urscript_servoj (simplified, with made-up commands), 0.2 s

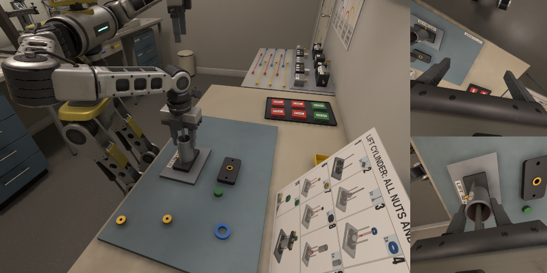R joints 91 63 -104 102 -92 77 -36, 432 -316 104, 0 0 -100, 97 -26 0, 47. L joints 113 8 -83 82 -69 102 -102, 403 -26 359, 0 0 -100, 0 100 0, 110. Torso joints 429. Base. Camera 553 -843 526, -8 80 -60, 100 7 -5
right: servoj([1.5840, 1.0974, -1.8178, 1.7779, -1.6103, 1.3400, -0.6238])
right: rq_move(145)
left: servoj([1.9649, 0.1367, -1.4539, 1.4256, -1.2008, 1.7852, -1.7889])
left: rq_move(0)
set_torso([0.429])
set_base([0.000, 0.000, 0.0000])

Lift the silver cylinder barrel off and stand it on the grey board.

right: servoj([1.5953, 1.1014, -1.8103, 1.7839, -1.6032, 1.3564, -0.6238])
right: rq_move(169)
left: servoj([1.9651, 0.1373, -1.4537, 1.4268, -1.2006, 1.7851, -1.7883])
set_base([0.000, 0.000, 0.0001])
